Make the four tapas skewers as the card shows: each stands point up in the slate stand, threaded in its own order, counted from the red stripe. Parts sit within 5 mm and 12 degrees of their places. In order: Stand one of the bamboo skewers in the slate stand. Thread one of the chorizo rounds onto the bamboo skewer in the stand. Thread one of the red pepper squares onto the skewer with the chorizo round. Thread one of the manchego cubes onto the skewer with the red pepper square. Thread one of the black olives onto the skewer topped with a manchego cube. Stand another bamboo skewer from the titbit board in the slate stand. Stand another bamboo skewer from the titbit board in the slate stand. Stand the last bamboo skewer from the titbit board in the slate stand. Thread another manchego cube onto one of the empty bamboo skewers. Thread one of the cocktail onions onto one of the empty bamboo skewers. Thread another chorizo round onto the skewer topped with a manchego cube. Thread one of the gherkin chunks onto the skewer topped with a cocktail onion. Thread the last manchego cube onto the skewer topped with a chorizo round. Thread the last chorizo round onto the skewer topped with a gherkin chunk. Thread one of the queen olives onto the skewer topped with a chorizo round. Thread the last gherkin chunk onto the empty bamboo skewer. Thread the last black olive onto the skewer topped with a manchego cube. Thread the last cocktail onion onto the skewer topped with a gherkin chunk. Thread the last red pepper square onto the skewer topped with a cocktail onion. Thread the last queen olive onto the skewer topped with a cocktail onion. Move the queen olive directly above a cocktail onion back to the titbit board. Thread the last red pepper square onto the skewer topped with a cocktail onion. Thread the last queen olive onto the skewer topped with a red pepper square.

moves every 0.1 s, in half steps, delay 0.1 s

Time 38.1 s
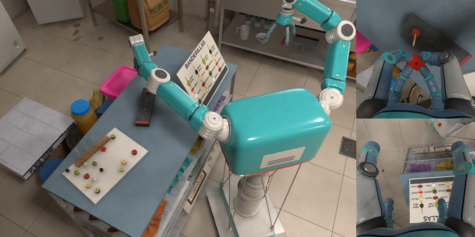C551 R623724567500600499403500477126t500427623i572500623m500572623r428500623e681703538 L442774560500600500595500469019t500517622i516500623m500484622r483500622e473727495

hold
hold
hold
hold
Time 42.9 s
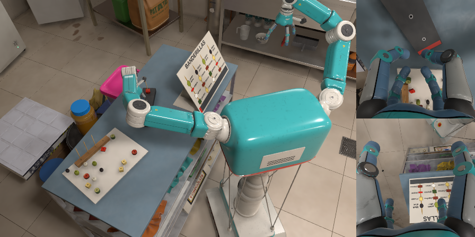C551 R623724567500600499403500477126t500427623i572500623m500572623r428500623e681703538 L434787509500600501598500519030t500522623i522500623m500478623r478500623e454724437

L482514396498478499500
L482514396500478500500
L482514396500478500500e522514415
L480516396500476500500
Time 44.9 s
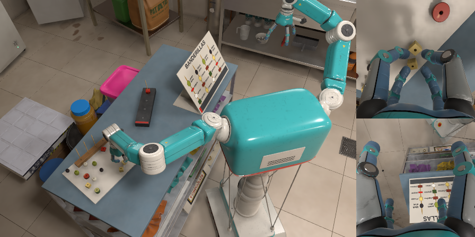C551 R623724567500600499403500477126t500427623i572500623m500572623r428500623e681703538 L422806440500600500576500566030t500522623i522500623m500478623r478500623e472728393

L501536504e486486523
L501540502
L499534502t500496500i495500500m500505500r504500500
L500522500
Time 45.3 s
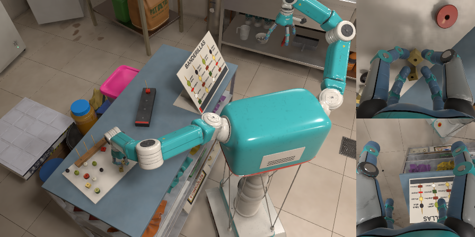C551 R623724567500600499403500477126t500427623i572500623m500572623r428500623e681703538 L421815441500600500576500566027t500520623i520500623m500480623r480500623e469727398

L501510498t500496500i495500500
L501502498t500496500i495500500m500505500r504500500
Lt500496500i495500500m500505500r504500500
Lt500496500i495500500m500505500r504500500
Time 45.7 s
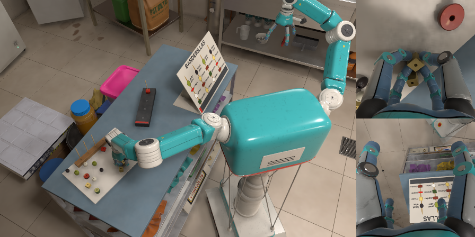C551 R623724567500600499403500477126t500427623i572500623m500572623r428500623e681703538 L421816440500600500576500565018t500515623i515500624m500484624r484500623e468727398

Lt500501500i499500500m500501500r504500500
L502486501t500497498i495500497m500505497r504500498
L502466501t500492496i488500494m500512494r510500495
L502444509500498500500t500488494i483500490m500517490r515500491
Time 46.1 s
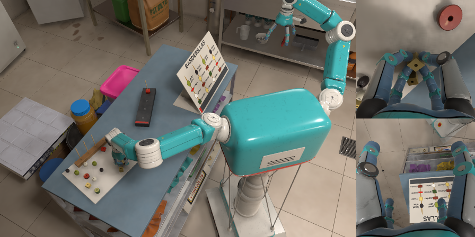C551 R623724567500600499403500477126t500427623i572500623m500572623r428500623e681703538 L422813441500600501576500565016t500515623i514500623m500485623r485500623e469726397

L506426526500494500500
L511428552500488500500i484500491m500516491r515500492
L515446578499484498500
L517464595499482498500
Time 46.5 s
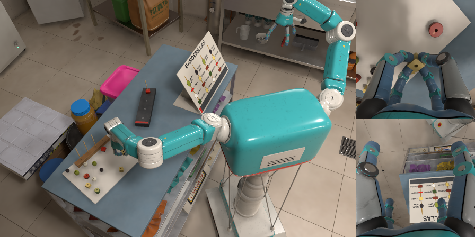C551 R623723567500600499403500477126t500427623i572500623m500572623r428500623e681703538 L424799454500600500569500572015t500514623i514500623m500486622r485500622e468724399

L519470602500480500500
L519472602500480500500
L519472600500482500500
L519472600500482500500
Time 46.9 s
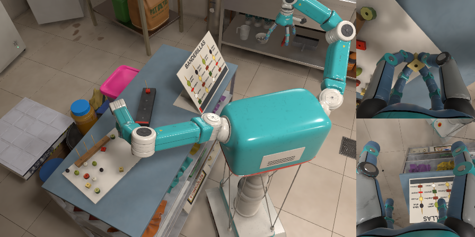C551 R623724567500600499403500477126t500427623i572500623m500572623r428500623e681703538 L427794474500600500559500581015t500514623i514500623m500486622r485500622e461723412

L518472600500480500500
L519472600500480500500
L519472600502480501500
L518472600502482501500
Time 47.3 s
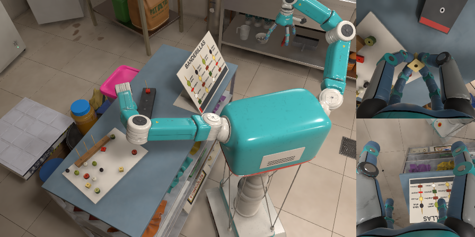C551 R623724567500600499403500477126t500427623i572500623m500572623r428500623e681703538 L431789496500600500546500589015t500514623i513500623m500486622r485500622e455725428

L518470600500482500500e488502588
L519472600500482500500e494496594
L519470602502480501500e500498595
L519472600500480500500
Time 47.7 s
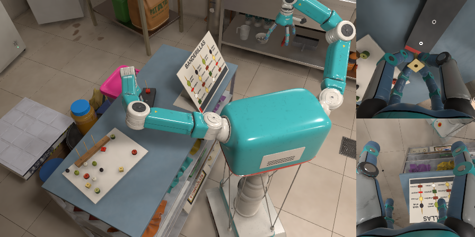C551 R623724567500600499403500477126t500427623i572500623m500572623r428500623e681703538 L435783521500600500531500595015t500514623i514500623m500486622r485500622e454725448

L520472598500482500500
L519472600502482501500
L518472600502480501500
L517472593500482500500
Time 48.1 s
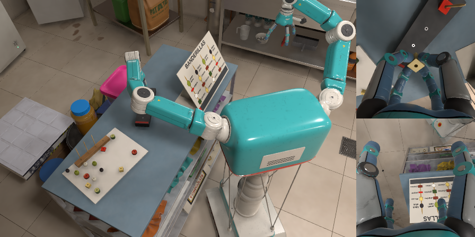C551 R623724567500600499403500477126t500427623i572500623m500572623r428500623e681703538 L439778540500600500519500598015t500514623i514500623m500486622r485500622e458726470

L517474587500484500500
L514478572502486501500
L511482554501490502500
L505486536
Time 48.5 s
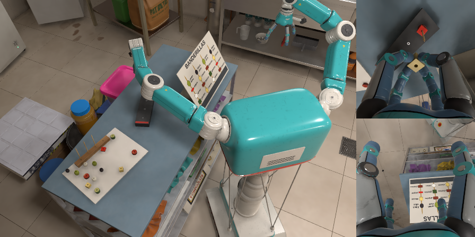C551 R623724567500600499403500477126t500427623i572500623m500572623r428500623e681703538 L442774556500600500509500600015t500514623i513500623m500486622r485500622e468727488

L505490522500498500500
L501494511
hold
Lm500515492r515501492
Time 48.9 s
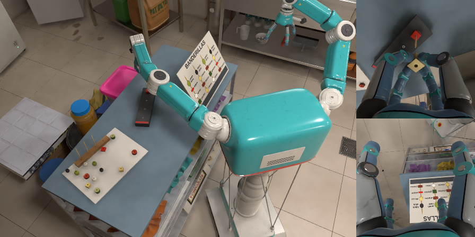C551 R623723567500600499403500477126t500427623i572500623m500572623r428500623e681703538 L442773560500600500508500600015t500514623i514500623m500486622r485500622e472728494

hold
hold
L501512498
L498526499
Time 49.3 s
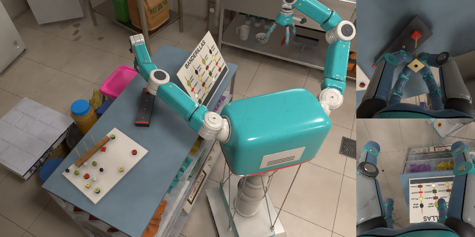C551 R623723567500600499403500477126t500427623i572500623m500572623r428500623e681703538 L442775560500600500508500600015t500514623i514500623m500486622r485500622e471728493

L498536499
L501538498
L501530498
L501522498
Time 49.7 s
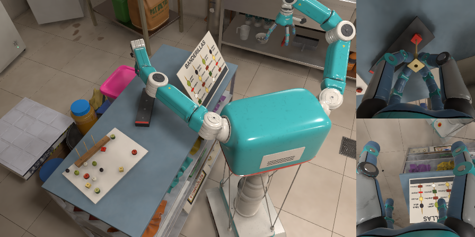C551 R623723567500600499403500477126t500427623i572500623m500572623r428500623e681703538 L442783560500600500508500600015t500514623i514500623m500486622r485500622e470732493

L501522498
L501526498
L502534499
L502542499
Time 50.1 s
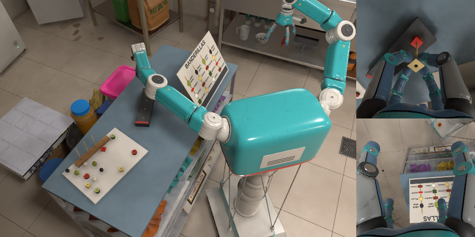C551 R623723567500600499403500477126t500427623i572500623m500572623r428500623e681703538 L442789560500600500508500600015t500514623i514500623m500486622r485500622e469735492

L502546499t500489494i485501492m500515493r515501492
L502548499t500492496i488501494m500511495r511501494
L504548499t500497498i496500498m500504498r504500498
L504542499t500501500i501500500m500499500r499500500
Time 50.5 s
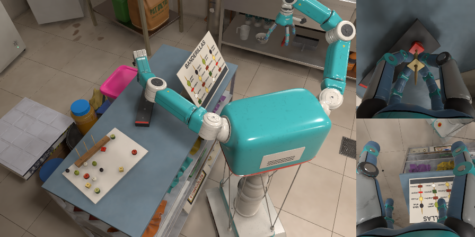C551 R623724567500600499403500477126t500427623i572500623m500572623r428500623e681703538 L443800560500600500508500600016t500514623i514500623m500486623r485500622e468740492

L502528499t500502500i502500500m500498500r498500500
L501512498t500503500i502500500m500498500r497500500
hold
Lt500501500r499500500
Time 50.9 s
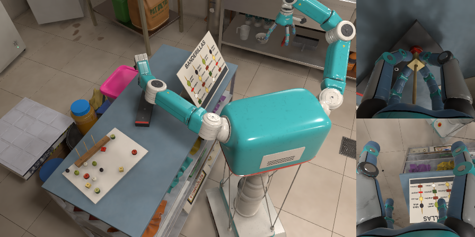C551 R623723567500600499403500477126t500427623i572500623m500572623r428500623e681703538 L443805560500600500508500600021t500518623i516500623m500483623r482500623e468742492

L499498498t500501500i502500500m500498500
Li503500500
L501494498r499500500
L501474498m500499500
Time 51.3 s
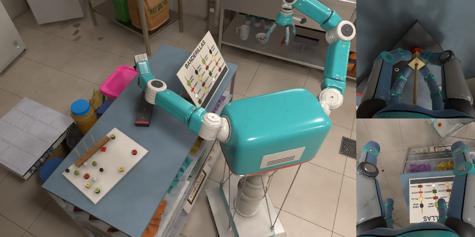C551 R623723567500600499403500477126t500427623i572500623m500572623r428500623e681703538 L443804560500600500508500600024t500518623i519500623m500482623r481500623e468742492

L501450498t500501501
L501422498
L502402494
L495400480r500500501e498448485
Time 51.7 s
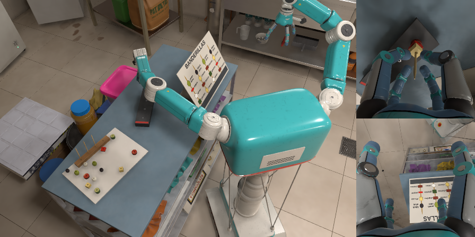C551 R623723567500600499403500477126t500427623i572500623m500572623r428500623e681703538 L443787559500600501508499600025t500519624i519500623m500481623r481500623e468735491

L487416462e486450465
L476456434500502500500
L466494408500504500500m500499500
L461512397
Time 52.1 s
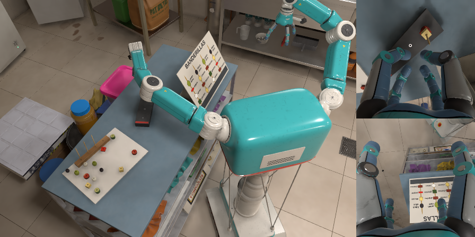C551 R623723567500600499403500477126t500427623i572500623m500572623r428500623e681703538 L437780544500600501510499599025t500519624i519500623m500481623r481500624e461727478

L463512397500502500500
L465512398498502499500r499500500
L463512397498504499500t500501500i501500500
L461512397
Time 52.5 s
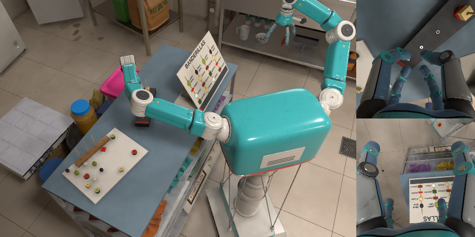C551 R623724567500600499403500477126t500427623i572500623m500572623r428500623e681703538 L429784522499600500512500599026t500520624i520500623m500480623r480500624e454727456

L463512397501502498500
L463512397501502498500
L463512397500504500500m500499500r499500500
L462512399
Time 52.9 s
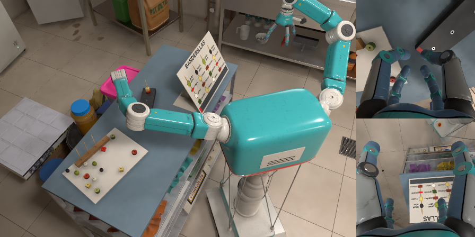C551 R623724567500600499403500477126t500427623i572500623m500572623r428500623e681703538 L422787503500600500514500599027t500520624i520500623m500480623r480500624e454726438

L463512397500502500500
L462512399500502500500
L462512399500504500500t500501500i501500500m500499500
L462512399
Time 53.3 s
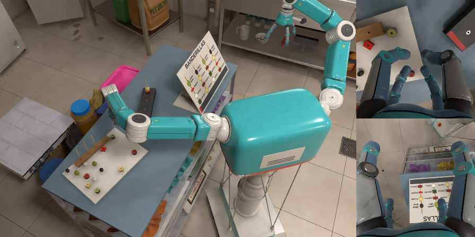C551 R623724567500600499403500477126t500427623i572500623m500572623r428500623e681703538 L412790478500600500516500599028t500521624i521500623m500479623r479500624e456724424

L461512397500502500500
L463512397500502500500e516500455
L463514397499504502500i501500500r499500500
L462514399
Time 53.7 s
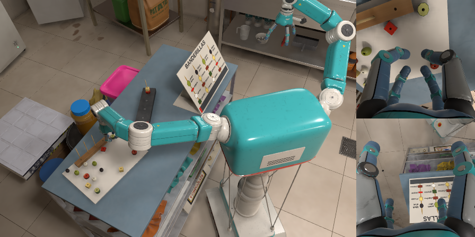C551 R623723567500600499403500477126t500427623i572500623m500572623r428500623e681703538 L405793459500600500518500598029t500521624i521500623m500479623r479500624e460724414

L460514399500502500500
L462514401500502500500
L464518406499502502500
L473524423499502502500
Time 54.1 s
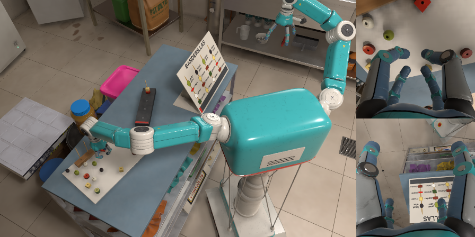C551 R623724567500600499403500477126t500427623i572500623m500572623r428500623e681703538 L397797437500600500520500598029t500521624i522500623m500479623r478500624e461724410

L480528443500502500500
L486526467500502500500
L493520486
L498510493e498508499
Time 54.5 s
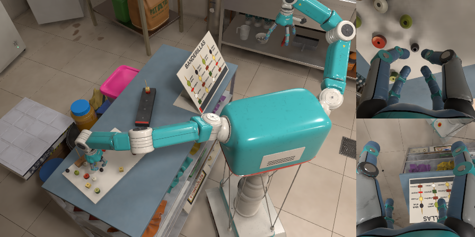C551 R623724567500600499403500477126t500427623i572500623m500572623r428500623e681703538 L394804429500600500521500598029t500521624i522500623m500479623r478500624e460725412

L501502498
hold
hold
hold
hold
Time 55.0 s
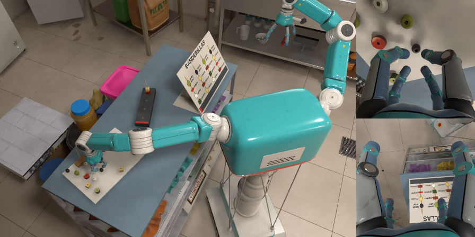C551 R623724567500600499403500477126t500427623i572500623m500572623r428500623e681703538 L394804429500600500521500598029t500521624i522500623m500479623r478500624e460726412

hold
L502498501
hold
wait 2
L498516499
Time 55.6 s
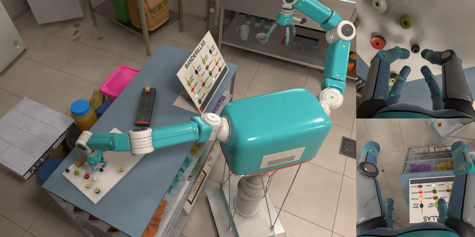C551 R623724567500600499403500477126t500427623i572500623m500572623r428500623e681703538 L394804429500600500521500598029t500521624i522500623m500479623r478500624e460726412

L498536499
L499544502
L500542500t500495500i496500500m500504500r505500500
L500530500t500494500i495500500m500505500r506500500
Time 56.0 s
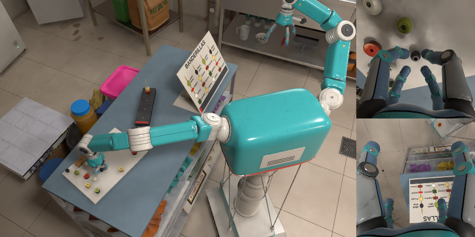C551 R623724567500600499403500477126t500427623i572500623m500572623r428500623e681703538 L394813430500600500521500598028t500520624i521500623m500479623r479500624e458728416

L501518498t500494500i495500500m500505500r506500500e493500521
L501508498t500494500i494500500m500505500r507500500
Lt500494500i494500500m500505500r507500500
Lt500499500i494500500m500501500r507500500
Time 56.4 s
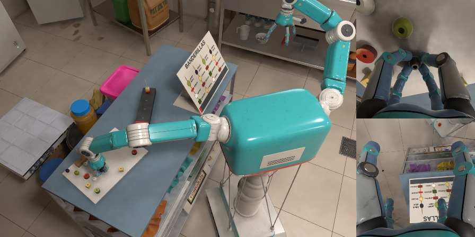C551 R623724567500600499403500477126t500427623i572500623m500572623r428500623e681703538 L394816429500600500521500598017t500514624i516500624m500483624r485500625e457728419

Lt500496498i495500498m500505498r506500497
L500494500t500492495i489500494m500512494r512500493
L500476500t500487493i484500490m500517491r517500489
L501454502i483500490m500518490r518500489
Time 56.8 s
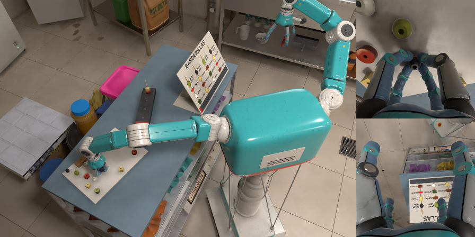C551 R623724567500600499403500477126t500427623i572500623m500572623r428500623e681703538 L394814430500600500521500598015t500513623i515500623m500485623r487500624e457727418

L510432519
L518422542
L528438567
L535462590
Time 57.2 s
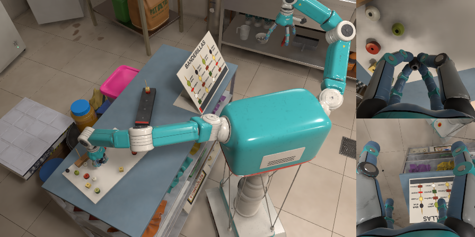C551 R623723567500600499403500477126t500427623i572500623m500572623r428500623e681703538 L398801438499600500521500598014t500513623i514500623m500485623r487500624e461723412

L536474598
L538476601501500498500
L540476599
L538476599
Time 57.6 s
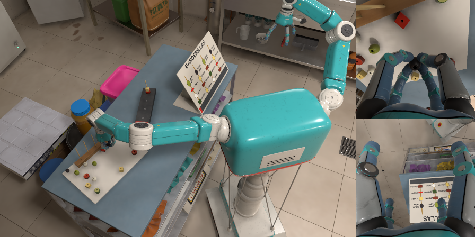C551 R623724567500600499403500477126t500427623i572500623m500572623r428500623e681703538 L406796460500600500521500598014t500513623i514500623m500485623r487500624e460723416

L538476599
L538478599
L538476599
L538476601
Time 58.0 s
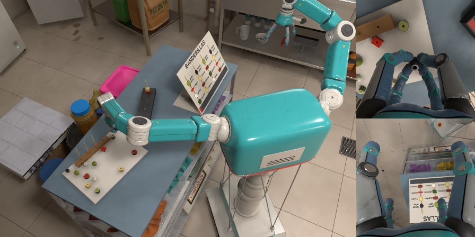C551 R623724567500600499403500477126t500427623i572500623m500572623r428500623e681703538 L414792482500600500521500598014t500513623i514500623m500485623r487500624e456724425

L538476601
L538476599
L538476599
L536476598e494506577
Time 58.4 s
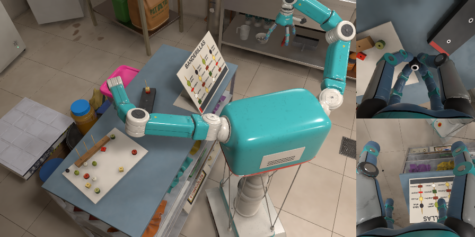C551 R623724567500600499403500477126t500427623i572500623m500572623r428500623e681703538 L423787507500600500521500598014t500513623i514500623m500485623r487500624e453728439

L538476599
L538474599
L538476599
L538476599
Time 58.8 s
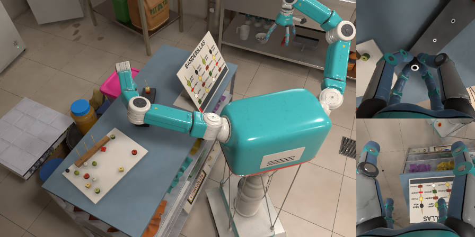C551 R623724567500600499403500477126t500427623i572500623m500572623r428500623e681703538 L430783526500600500521500598014t500513623i514500623m500485623r487500624e454729458

L538476599
L537476596
L535478590e541498597
L531480580e547496591
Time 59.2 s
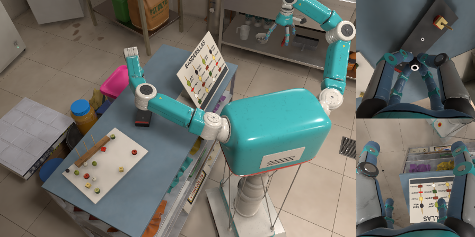C551 R623724567500600499403500477126t500427623i572500623m500572623r428500623e681703538 L437779547500600500521500598014t500513623i514500623m500485623r487500624e461730479

L527482565
L519486546
L511488530
L508492519
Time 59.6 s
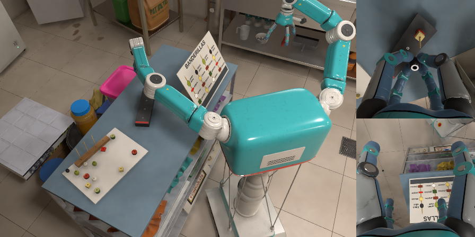C551 R623724567500600499403500477126t500427623i572500623m500572623r428500623e681703538 L442776558500600500521500598014t500513623i514500623m500485623r487500624e469730492

hold
hold
hold
hold
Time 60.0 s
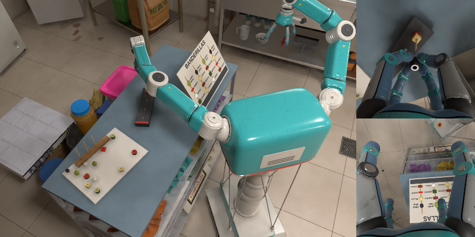C551 R623723567500600499403500477126t500427623i572500623m500572623r428500623e681703538 L442776560500600501521500598014t500513623i514500623m500485623r487500624e470730493

hold
hold
hold
L500506500
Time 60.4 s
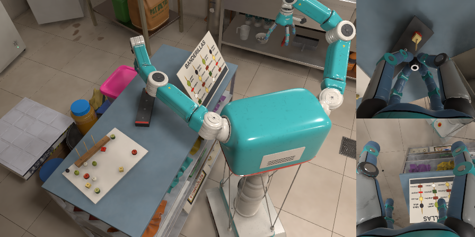C551 R623723567500600499403500477126t500427623i572500623m500572623r428500623e681703538 L442776560500600501521500598014t500513623i514500623m500485623r487500624e470730493

L499518502
L499524502
L500524500
L502520499
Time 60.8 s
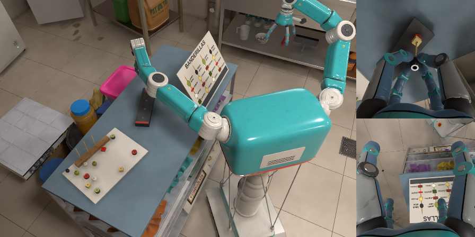C551 R623724567500600499403500477126t500427623i572500623m500572623r428500623e681703538 L442782560500600500521500598014t500513623i514500623m500485623r487500624e470733493

L501520498
L501522498
L502526499
L502536499
